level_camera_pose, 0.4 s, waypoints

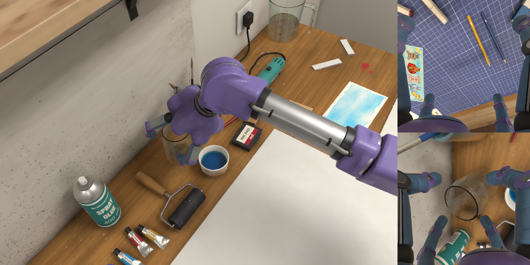R -103 644 496, -45 85 28, 14 37 -92, 106, tips 0 -63 179, 64 0 179, 0 63 179, -63 0 179. L -304 616 -199, 0 100 0, 37 0 93, 195, tips 0 110 179, 110 0 179, 0 -110 179, -110 0 179. Camera 1508, -6 79 61, 100 8 0
R474661374455585528514537408106t500500500i500500500m500500500r500500500 L424654200500600500537500593195t500500500i500500500m500500500r500500500

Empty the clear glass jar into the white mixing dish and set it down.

R485645368455585527515537408106i501500500
